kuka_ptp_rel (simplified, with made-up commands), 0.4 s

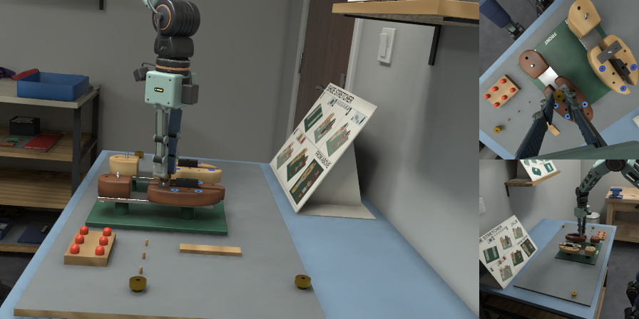R joints -25 46 -48 105 45 49 159, 506 -93 930, 0 0 -100, 42 91 0, 24. Torso joints 413. Base. Camera 544 -1156 1229, 10 96 -25, 99 -7 10

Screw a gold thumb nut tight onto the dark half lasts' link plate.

PTP_REL {A1 -0.08, A2 -0.01, A3 -0.04, A4 0.01, A5 -0.02, A6 -0.03, A7 0.25}
GRIP(39.6)
